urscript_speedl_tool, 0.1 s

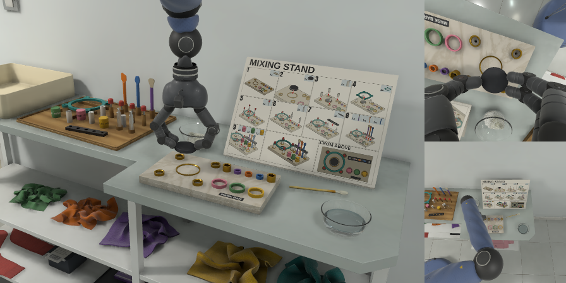R -57 433 970, 0 100 0, -98 0 20, 45, tips 0 -37 161, 15 30 160, -15 31 160. Base. Camera 518, 1 40 92, 100 -3 0

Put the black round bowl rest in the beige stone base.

speedl(in_tool([0.013, -0.024, 0.021, 0.01, 0.00, 0.07]), a=5)
rq_move(205)
set_thumb([0.000, 0.000, 0.000])
set_index([0.000, 0.000, 0.000])
set_middle([0.000, 0.000, 0.000])
set_base([0.000, 0.000, 0.00])
